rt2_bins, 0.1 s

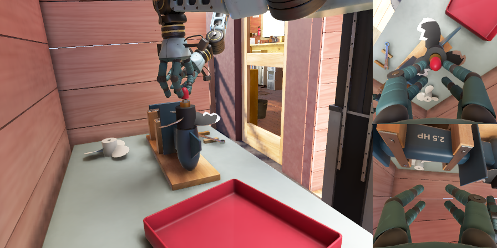R 395 -335 242, 80 17 -57, -21 98 0, 40, tips 19 -28 131, 19 28 131, -19 28 131, -19 -28 131. L 438 -117 248, -1 0 -100, 70 71 0, 28, tips 19 22 131, 19 -22 131, -19 -22 131, -19 22 131. Base. Camera 605 536 355, -26 -92 -29, -96 29 -7

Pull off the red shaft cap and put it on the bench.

0 128 128 128 128 128 128 164 128 128 128 128 128 128 128 128 128 128 128 128 128 128 127 128 128 128 190 128 128 128 128 128 128 128 128 128 128 128 128 128 128 128
